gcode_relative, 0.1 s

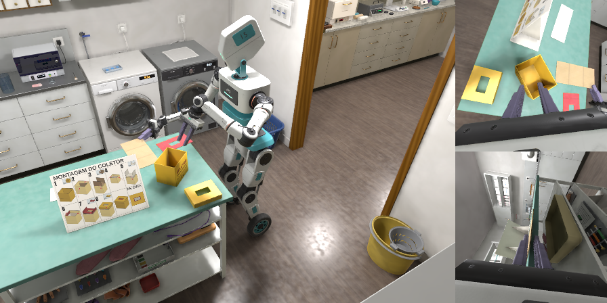R 642 -315 -1, 85 53 0, 0 0 -100, 15. L 538 169 252, 41 -12 -91, 31 -92 26, 36. Base. Camera 1104 1588 1348, -41 -68 -61, -86 51 1

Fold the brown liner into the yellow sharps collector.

T1 G91 G1 X0.0 Y0.0 Z0.0 A0.0 B0.0 C0.0 S0.3
